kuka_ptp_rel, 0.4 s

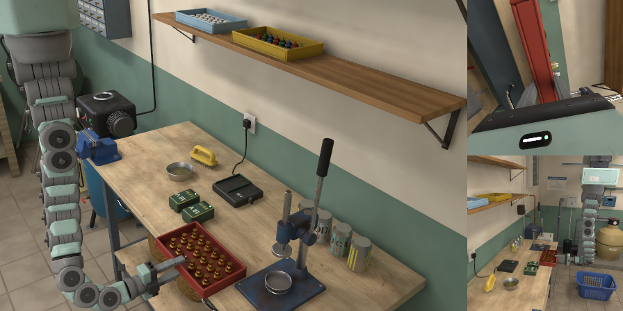R joints 9 0 4 11 89 -34 -47, 331 255 900, 0 100 0, 0 0 100, 39. Torso joints 506. Base. Camera 1263 -254 1906, -69 53 -49, 59 81 3

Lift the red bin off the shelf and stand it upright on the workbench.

PTP_REL {A1 0.10, A2 -0.12, A3 -0.01, A4 0.19, A5 0.05, A6 0.04, A7 0.29}
GRIP(58.4)
